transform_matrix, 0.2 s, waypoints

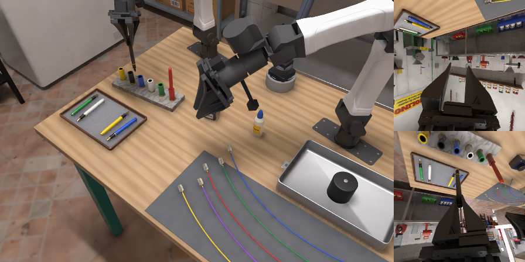R 387 -299 210, 35 32 -88, -73 69 -4, 10. L 425 58 201, 79 -39 -47, 52 84 16, 36. Camera 794 491 766, -42 -51 -75, -75 66 -3
right matrix: -0.591 -0.725 0.353 0.387 -0.651 0.687 0.323 -0.299 -0.477 -0.039 -0.878 0.210; gripper: 0.010
left matrix: -0.336 0.518 0.787 0.425 0.372 0.840 -0.395 0.058 -0.865 0.160 -0.475 0.201; gripper: 0.036

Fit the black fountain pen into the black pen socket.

right matrix: -0.608 -0.726 0.321 0.387 -0.659 0.687 0.307 -0.331 -0.443 -0.025 -0.896 0.201; gripper: 0.006
